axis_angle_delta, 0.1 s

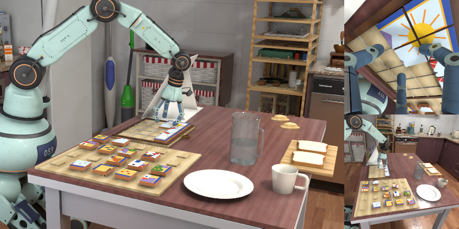R 446 212 48, -22 3 -98, 34 -93 -11, 66, tips 0 -41 147, 36 20 147, -35 20 146. Base. Camera 852 -1445 527, -22 94 -26, 97 23 4

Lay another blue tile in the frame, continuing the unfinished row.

position: -0.1 0.0 0.0; gripper: 6.6; thumb: 0.0 0.0 0.0; index: 0.0 0.0 0.0; middle: 0.0 0.0 0.0
